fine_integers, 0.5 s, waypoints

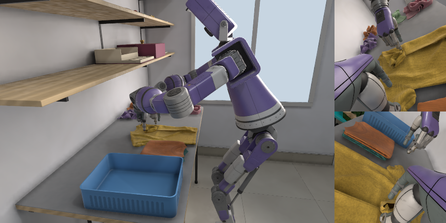R 477 -87 74, -1 0 -100, 17 99 0, 19, tips 15 23 125, 15 71 126, 7 43 74, -10 40 66. L 495 123 119, 0 0 -100, -31 95 0, 21, tips 15 -21 124, 15 -72 126, 7 -43 74, -10 -40 66. Base. Camera 130 1168 569, 21 -93 -32, -98 -21 -3
47681,-8739,7417,-2679,-31224,-29,1882,1526,2307,12465,1539,7052,12591,668,4325,7444,-979,3976,6638,49464,12259,11916,-5010,31007,22,2142,1491,-2144,12444,1531,-7222,12559,659,-4349,7432,-976,-4047,6615,0,0,0

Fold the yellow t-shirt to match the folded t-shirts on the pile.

48388,-7857,2652,-2679,-31291,-67,1895,1503,2247,12465,1526,7100,12590,665,4323,7450,-981,3973,6644,51631,13531,10371,-5580,30816,-59,2097,1520,-2149,12475,1528,-7230,12556,649,-4360,7369,-979,-4055,6655,-1,20,0
